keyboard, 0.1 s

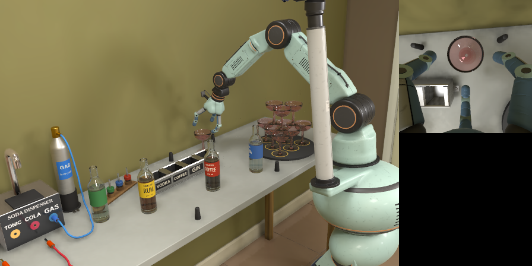R 3 634 1774, -32 91 27, 94 27 21, 92, tips 0 -62 147, 52 30 147, -35 21 147. Base. Camera 776, -2 35 94, 100 6 0

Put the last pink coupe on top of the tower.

> a5 f15 w5 k1
